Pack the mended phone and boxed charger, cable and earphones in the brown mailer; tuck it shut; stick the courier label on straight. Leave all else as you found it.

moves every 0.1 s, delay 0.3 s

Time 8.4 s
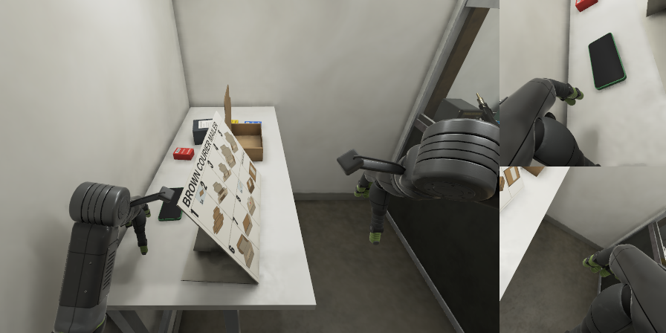C537 R558584331500600500517500599096t515488623i521606624m504606625r487607622l472604602e624547270 L434619348501600499534498406096t515512623i523394624m506394625r490460566l479461560e426627274 E510534

L495504543501495501500
L496504545501495500500
L497504544501494500500
L497503541501494500500
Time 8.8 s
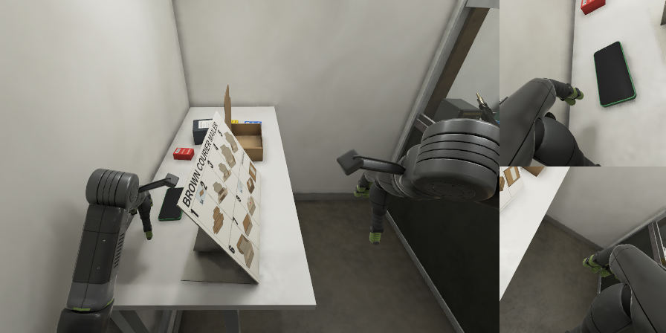C537 R558584331500600500517500599096t515488623i521606624m504606625r487607622l472604602e624547270 L432621364500600499539499408096t515512623i523394624m506394625r490460566l479461560e428622283 E510534

L499503531501495501500
L499501521
L500500510501498500500
L500499503501499500500
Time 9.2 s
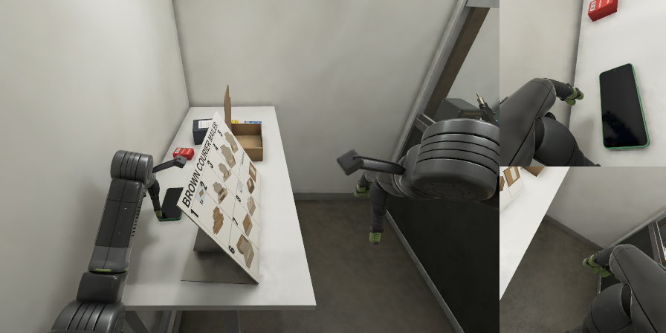C537 R558584331500600500517500599096t515488623i521606624m504606625r487607622l472604602e624547270 L430623380500600499545499411096t515512623i523394624m506394625r490460566l479461560e431617291 E510534

L500499499
hold
L499499499500499500500
L499501501500495500500
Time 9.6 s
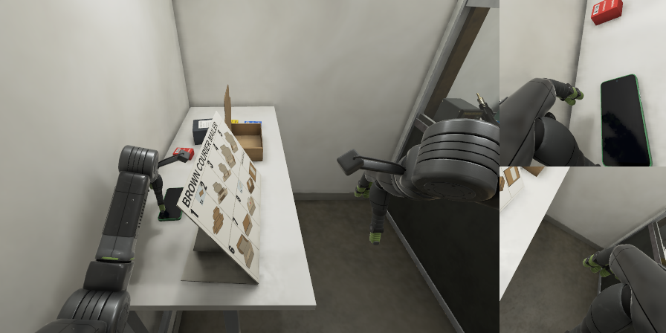C537 R558584331500600500517500599096t515488623i521606624m504606625r487607622l472604602e624547270 L430623384500600500547500412096t515512623i523394624m506394625r490460566l479461560e433614295 E510534

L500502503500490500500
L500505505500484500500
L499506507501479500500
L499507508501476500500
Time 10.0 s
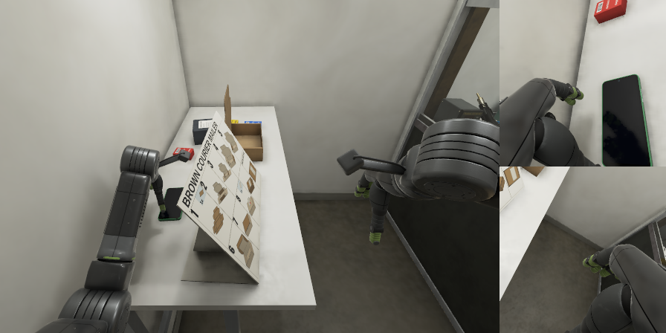C537 R558584331500600500517500599096t515488623i521606624m504606625r487607622l472604602e624547270 L430624385500600500554500416096t515512623i523394624m506394625r490460566l479461560e434614296 E510534

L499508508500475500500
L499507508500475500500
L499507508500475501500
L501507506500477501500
